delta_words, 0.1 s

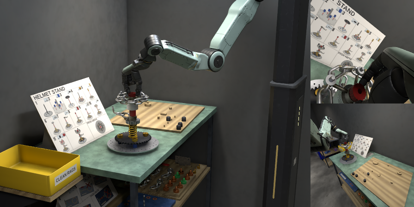R -103 504 1971, 3 100 9, -72 -4 70, 16, tips 12 33 148, 21 81 150, 8 54 76, -13 51 68. Camera 763, 0 27 96, 100 0 0

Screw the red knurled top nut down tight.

R near 2 tipaway 0 open 1t502500500i500500500m500500500r500500500
